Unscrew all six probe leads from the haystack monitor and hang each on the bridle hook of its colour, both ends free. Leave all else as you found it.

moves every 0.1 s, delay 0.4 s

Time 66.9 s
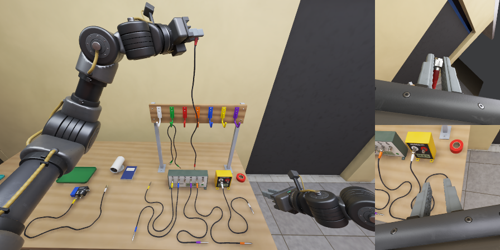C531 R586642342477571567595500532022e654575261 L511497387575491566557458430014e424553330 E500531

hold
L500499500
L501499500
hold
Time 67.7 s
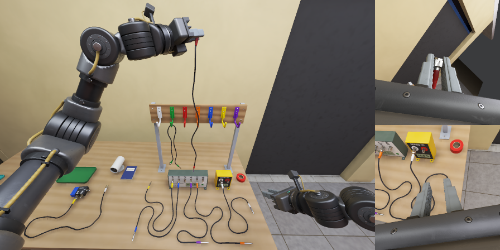C531 R586642342477571567595500532022e654575261 L511497387575491566557458430014e424554330 E500531

hold
hold
hold
hold
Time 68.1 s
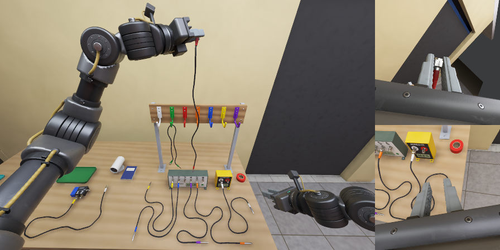C531 R586642342477571567595500532022e654575261 L511497387575491566557458430014e424554330 E500531

hold
hold
hold
hold
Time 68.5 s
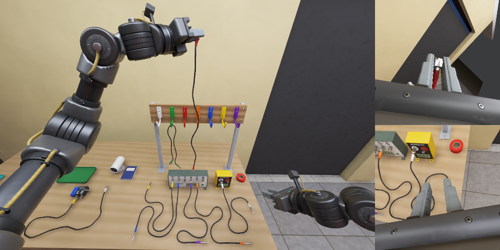C531 R586642342477571567595500532022e654575261 L511497387575491566557458430014e424554330 E500531

hold
hold
hold
hold
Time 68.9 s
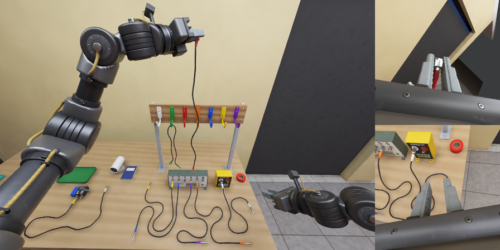C531 R586642342477571567595500532022e654575261 L511497387575491566557458430014e424554330 E500531

hold
L497500515
L494500531
L494500542
L497500544
L501500545
